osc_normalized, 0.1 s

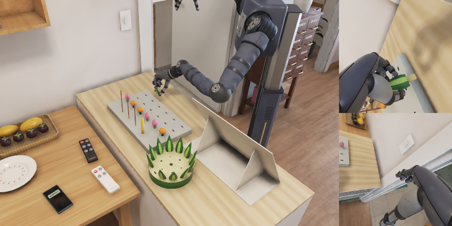R 402 -181 455, 0 0 -100, 100 0 0, 96, tips 15 -12 123, 21 106 124, 4 106 125, -13 107 122, -28 104 102. L 544 117 80, 39 31 -87, -64 77 -1, 20, tips 15 -22 125, 15 -69 125, 6 -43 71, -10 -41 64, -21 -39 58. Base. Camera 411 1485 959, 4 -80 -60, -100 -6 2

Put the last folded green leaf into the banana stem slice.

[0.000, 0.000, 0.000, 0.000, 0.000, 0.000, -1.00, 0.000, 0.000, 0.000, 0.000, 0.000, 0.000, 0.000, 0.000, 0.000, 0.000, 0.000, 0.000, 0.000, 0.000, 0.000, 0.027, 0.020, 0.015, 0.097, -0.107, 0.001, 0.66, 0.000, 0.000, 0.000, 0.000, 0.000, 0.000, 0.000, 0.000, 0.000, 0.000, 0.000, 0.000, 0.000, 0.000, 0.000, 0.000, 0.000, 0.000]
